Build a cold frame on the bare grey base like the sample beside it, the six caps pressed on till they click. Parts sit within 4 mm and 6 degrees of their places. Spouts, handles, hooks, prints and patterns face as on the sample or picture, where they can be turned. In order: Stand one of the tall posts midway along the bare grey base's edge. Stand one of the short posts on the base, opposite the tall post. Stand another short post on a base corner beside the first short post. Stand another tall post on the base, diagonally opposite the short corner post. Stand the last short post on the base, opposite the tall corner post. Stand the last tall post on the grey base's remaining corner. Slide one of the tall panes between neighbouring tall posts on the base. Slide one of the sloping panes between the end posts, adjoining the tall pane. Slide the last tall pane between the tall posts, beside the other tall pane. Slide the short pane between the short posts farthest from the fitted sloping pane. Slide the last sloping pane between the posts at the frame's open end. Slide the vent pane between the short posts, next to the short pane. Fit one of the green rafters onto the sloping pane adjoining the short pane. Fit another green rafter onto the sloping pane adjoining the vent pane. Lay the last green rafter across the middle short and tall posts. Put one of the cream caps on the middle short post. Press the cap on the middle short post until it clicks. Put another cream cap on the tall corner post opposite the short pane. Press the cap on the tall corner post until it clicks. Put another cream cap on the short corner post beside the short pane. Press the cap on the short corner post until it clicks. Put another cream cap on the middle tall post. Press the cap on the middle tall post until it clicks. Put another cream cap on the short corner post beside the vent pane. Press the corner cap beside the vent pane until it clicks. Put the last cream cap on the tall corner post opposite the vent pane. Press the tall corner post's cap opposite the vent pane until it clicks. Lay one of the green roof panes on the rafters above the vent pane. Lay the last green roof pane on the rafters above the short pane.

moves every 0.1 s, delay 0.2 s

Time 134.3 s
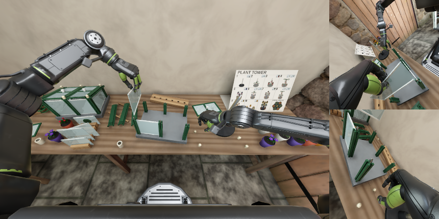C550 R550627327501600501451500587015t515525624i515567626m506544574r490540566l479539559e623556265 L462584354507600499401507516000t514461624i523447625m505448625r490457556l478458551e397550299 E500549

hold
hold
hold
L500499499500501499500
L500498500499502499500
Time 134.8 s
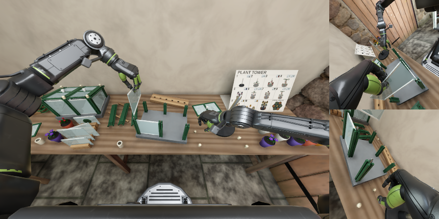C550 R550627327501600501451500587015t515525624i515567626m506544574r490540566l479539559e623556265 L461584354507600499401507516000t514461624i523447625m505448625r490457556l478458551e397550299 E500549

L500498500499503499500
L500498500500504498500
L500498500
L500498499500502499500
hold
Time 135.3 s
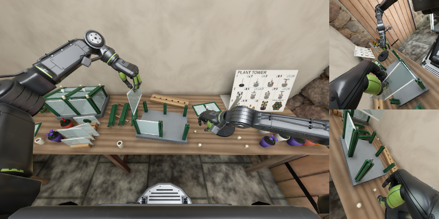C550 R550627327501600501451500587015t515525624i515567626m506544574r490540566l479539559e623556265 L462584355509600498403509520000t514461624i523447625m505448625r490457556l478458551e399550300 E500549

hold
hold
hold
hold
L500503500
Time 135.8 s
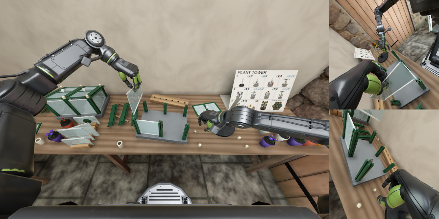C550 R550627327501600501451500587015t515525624i515567626m506544574r490540566l479539559e624556265 L462583355510600497403510522000t514461624i523447625m505448625r490457556l478458551e399550300 E500549

L500506500500501500500
L499508499
L499509499
L499509499
L500507499
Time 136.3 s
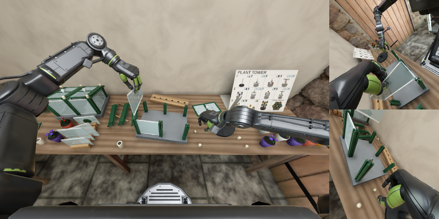C550 R550627327501600501451500587015t515525624i515567626m506544574r490540566l479539559e623556264 L462587355509600497403510523000t514461624i523447625m505448625r490457556l478458551e400552300 E500549

L500505499
L500505499
L500505498
L499504498
L499502499
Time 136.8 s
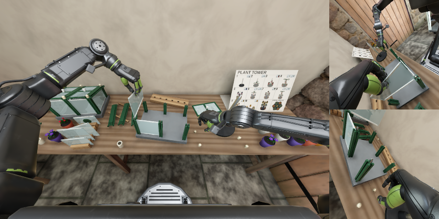C550 R550627327501600501451500587015t515525624i515567626m506544574r490540566l479539559e624556265 L462591355510600497403510523000t514461624i523447625m505448625r490457556l478458551e400554300 E500549

hold
hold
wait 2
Lt499482493
hold
hold
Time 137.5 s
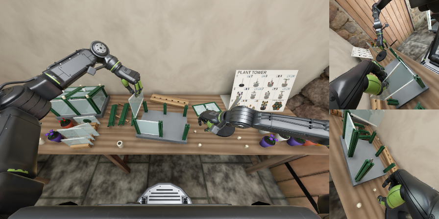C550 R550627327501600501451500587015t515525624i515567626m506544574r490540566l479539559e624556265 L462592355510600497403510523000t514461624i523447625m505448625r490457556l478458551e400555300 E500549

L500502498
L500506497
L499508497
L499509497501499501500
L499509497
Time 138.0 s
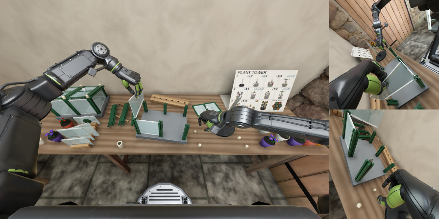C550 R550627327501600501451500587015t515525624i515567626m506544574r490540566l479539559e623556265 L462594354509600497403510523000t514461624i523447625m505448625r490457556l478458551e399556300 E500549

L499509497
L499509498e500502500
L500508499e502501502
L500506499e502501502
L500506499
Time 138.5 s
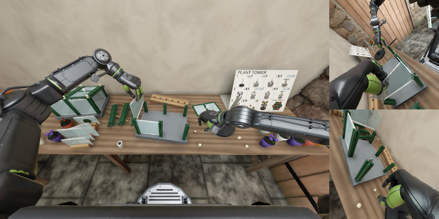C550 R550627327501600501451500587015t515525624i515567626m506544574r490540566l479539559e624556265 L462600354509600498403509522000t514461624i523447625m505448625r490457556l478458551e398558299 E500549

L499505499
L499504499
hold
hold
hold
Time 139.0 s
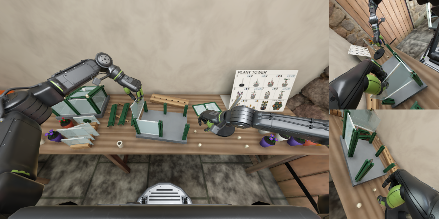C550 R550627327501600501451500587015t515525624i515567626m506544574r490540566l479539559e624556265 L462603354509600498403509522000t514461624i523447625m505448625r490457556l478458551e398559299 E500549

L500505499
L500512499
L500518498
L500522498
L500525499
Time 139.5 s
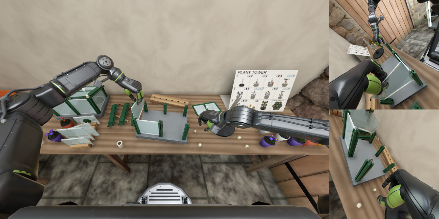C550 R550627327501600501451500587015t515525624i515567626m506544574r490540566l479539559e624556265 L462607354509600498403509522000t514461624i523447625m505448625r490457556l478458551e398561299 E500549

L500524499
L500524499
L500523499i499507497m500510494
L499517499e504506501
L499510499e502502500
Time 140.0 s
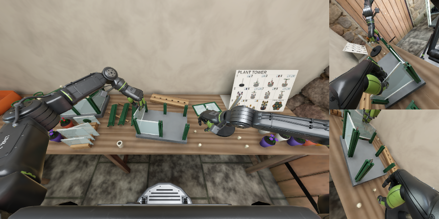C550 R550627327501600501451500587015t515525624i515567626m506544574r490540566l479539559e624556264 L462621354509600498403509522000t514461624i523447625m505448625r490457556l478458551e400569299 E500549

L500507499
L500505498
L500502499
hold
hold
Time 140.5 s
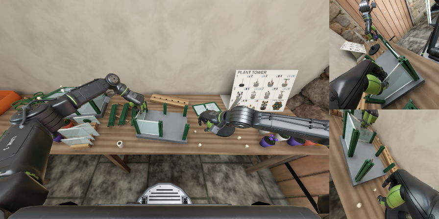C550 R550627327501600501451500587015t515525624i515567626m506544574r490540566l479539559e624556265 L462627354509600498403509522000t514461624i523447625m506448625r490457556l478458551e401570299 E500549

Lt500482493i499506498
Lt500487495i499505499m499508496
L499500499t500495499i500502500m500503499
Lt500501500i500499500m500499500
L499500498t499503500i500496500m500497500
Lt499505499i500493500m500495499
Lt500506500i500494500m500492500r500502504l500501504
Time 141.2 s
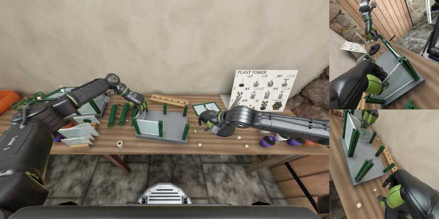C550 R550627327501600501451500587015t515525624i515567626m506544574r490540566l479539559e623556265 L462627354509600498403509522002t514463624i524446626m507447625r490457556l478458551e401570299 E500549

L500498499t501503500l500501503
Lm500496501r500502507l501502506
Lr500500504l501500503
Lr500500502l500499503
L500498499r500500502l500500502
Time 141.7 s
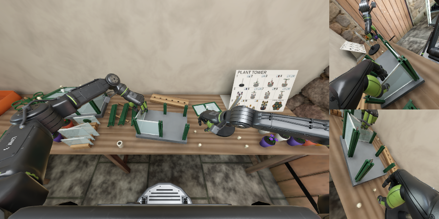C550 R550627327501600501451500587015t515525624i515567626m506544574r490540566l479539559e624556265 L462627354509600498403509522013t515467624i524440626m507439626r490459562l478460556e401570299 E500549

Lr500500502
hold
Lr500500502l501500501
hold
L500496499l500500501
L500490499r500501501l500501501
L498484499500499500500
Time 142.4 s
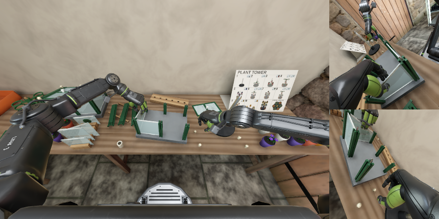C550 R550627327501600501451500587015t515525624i515567626m506544574r490540566l479539559e624556265 L462626354509600498403509522013t515467624i524440626m507439626r490459565l479460559e401570299 E500549

L497482498500497500500
L493483496500492500500
L485486494499487500500
L478489491499484501500
L473492489499482501500e472489478
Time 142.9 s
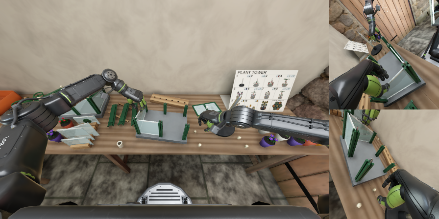C550 R550627327500600501451500587015t515525624i515567626m506544574r490540566l479539559e623556264 L460619353509600498401509513013t515467624i524440626m507439626r490460566l479461560e394566295 E500549

L471494488499482501500
L469495488499482501500
L469496488498482501500
L468497488498482500500
L468497487499482501500
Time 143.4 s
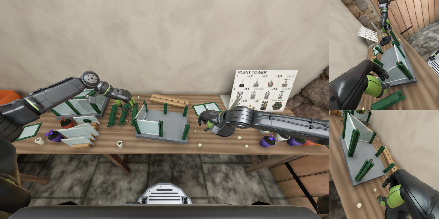C550 R550627327501600501451500587015t515525624i515567626m506544574r490540566l479539559e624556265 L445615348507600499402506479013t515467624i524440626m507439626r490460566l479461560e379561281 E500549

L468497487499482501500
L468497487499482501500
L468497488499482501500
L468497488499482501500
L468498487499482501500
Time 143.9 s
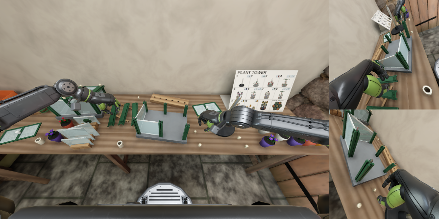C550 R550627327501600501451500587015t515525624i515567626m506544574r490540566l479539559e624556265 L427614342505600498415504447013t515467624i524440626m507439626r490460566l479461560e369558263 E500549

L468498487500482501500
L468497487500482501500
L468497487499481501500
L468497488499481502500
L468497488499482502500
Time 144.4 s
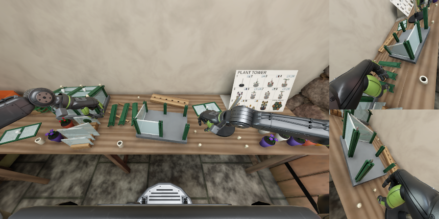C550 R550627327501600501451500587015t515525624i515567626m506544574r490540566l479539559e624556265 L409613336504600499439502421013t515467624i524440626m507439626r490460566l479461560e364555247 E500549

L468497487500482501500
L469497487500482501500
L469498488499482501500
L470500488500482501500
L471501489500482501500
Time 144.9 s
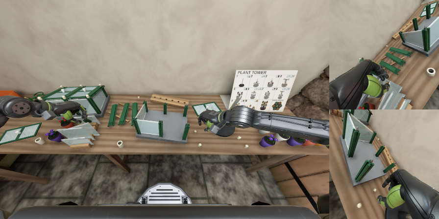C550 R550627327501600501451500587015t515525624i515567626m506544574r490540566l479539559e624556265 L391612330502600499470500405013t515467624i524440626m507439626r490460566l479461560e363551234 E500549

L475502490500483501500e500499486
L479505491500484501500e500501491
L486506493500487501500
L493506496500491501500
L498505498500495501500
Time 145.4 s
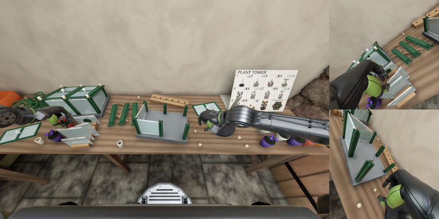C550 R550627327501600501451500587015t515525624i515567626m506544574r490540566l479539559e624556265 L376614325501600499502499400013t515467624i524440626m507439626r490460566l479461560e363550228 E500549

hold
hold
hold
hold
hold
L501499499
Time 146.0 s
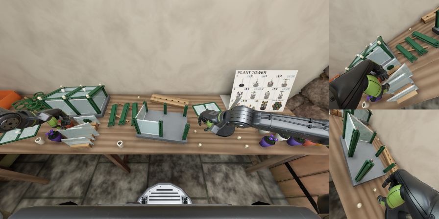C550 R550627327501600501451500587015t515525624i515567626m506544574r490540566l479539559e624556265 L375616324500600500509499400013t515467624i524440626m507439626r490460566l479461560e363550228 E500549

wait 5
L501505499
L501511499499499500500
L501515499
L501516499
L500513499
L500509499
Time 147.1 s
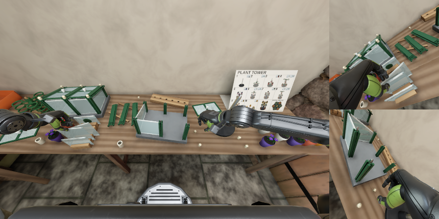C550 R550627327501600501451500587015t515525624i515567626m506544574r490540566l479539559e624556265 L375622324500600498510498400013t515467624i524440626m507439626r490460566l479461560e363550230 E500549

hold
hold
hold
L501499499t500497501i500506500m500506500
L501499499
Lt500496500i500506499m500506499
